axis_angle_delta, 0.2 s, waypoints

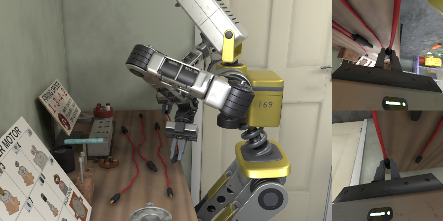R 292 -411 844, 17 -43 -88, 94 33 2, 14. L 222 111 843, 16 66 -73, -97 23 -1, 15. Base. Camera 178 1226 1351, 7 -95 -29, -100 -7 0

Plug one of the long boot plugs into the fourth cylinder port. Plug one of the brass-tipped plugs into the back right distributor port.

right position: 0.6 -0.6 2.2; rotation: 0.84 -0.27 -0.47 6.3; gripper: 0.0
left position: 0.6 -0.6 2.0; rotation: -0.92 -0.14 0.37 5.4; gripper: 0.0
base: 0.0 0.0 0.0
